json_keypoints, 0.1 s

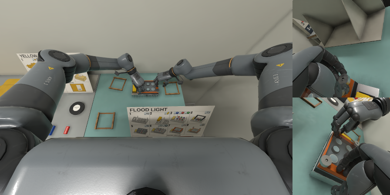R 546 -111 83, 2 2 -100, 16 99 2, 32, tips 17 23 123, 26 71 125, 6 71 124, -13 40 67. L 506 55 84, -3 -4 -100, 70 71 -5, 15, tips 16 -32 123, 25 -66 125, 6 -61 124, -14 -43 56. Base. Head 0 62. Camera 111 -1 694, 47 0 -88, 0 -100 0
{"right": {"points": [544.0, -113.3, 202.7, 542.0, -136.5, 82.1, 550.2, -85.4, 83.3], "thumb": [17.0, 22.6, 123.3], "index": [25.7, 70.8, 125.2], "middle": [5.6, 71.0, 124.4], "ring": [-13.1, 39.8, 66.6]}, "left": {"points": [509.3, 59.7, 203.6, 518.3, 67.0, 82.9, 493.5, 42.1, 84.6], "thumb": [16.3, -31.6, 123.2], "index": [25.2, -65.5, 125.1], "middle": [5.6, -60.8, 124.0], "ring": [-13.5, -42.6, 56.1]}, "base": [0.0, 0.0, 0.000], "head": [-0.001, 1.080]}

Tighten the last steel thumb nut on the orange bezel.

{"right": {"points": [543.2, -111.8, 190.7, 540.8, -140.0, 70.8, 549.7, -84.8, 70.7], "index": [26.7, 78.0, 126.6], "middle": [5.6, 70.6, 124.0], "ring": [-13.5, 39.7, 66.7]}, "left": {"points": [513.1, 60.2, 202.5, 517.2, 62.6, 82.2, 500.7, 50.8, 83.1], "thumb": [21.2, -60.3, 111.2], "index": [23.2, -45.5, 118.1], "middle": [5.6, -49.0, 118.1], "ring": [-13.4, -42.7, 56.0]}, "head": [-0.002, 1.079]}
